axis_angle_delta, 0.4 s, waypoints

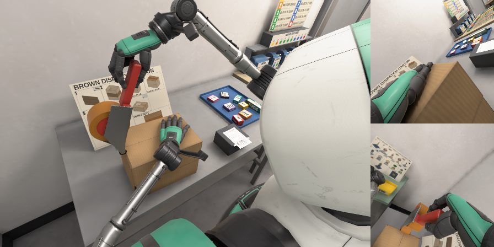R 481 86 435, 4 26 -97, 17 95 26, 16, tips 15 28 125, 24 59 125, 5 60 124, -10 43 56, -22 41 51. L 465 -60 137, 34 -24 -91, -73 54 -42, 30, tips 56 -104 75, 26 -143 97, 4 -154 102, -18 -145 97, -40 -123 85. Base. Camera 48 226 692, 59 -46 -66, -56 -82 7

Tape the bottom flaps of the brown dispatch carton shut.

right position: -0.3 -5.7 -0.6; rotation: 1.00 -0.08 0.04 8.7; gripper: 0.1; thumb: 0.4 3.6 -1.6; index: -0.3 -1.5 -0.5; middle: 0.0 -1.4 -0.6; ring: 0.0 0.0 0.0; little: 0.0 0.0 0.0
left position: 0.2 0.2 -0.6; rotation: 0.64 0.74 0.20 2.3; gripper: 1.5; thumb: -0.2 0.0 0.1; index: -0.2 0.6 0.6; middle: 0.1 0.6 0.5; ring: 0.0 0.1 0.1; little: 0.0 0.0 0.0
base: 0.0 0.0 0.0
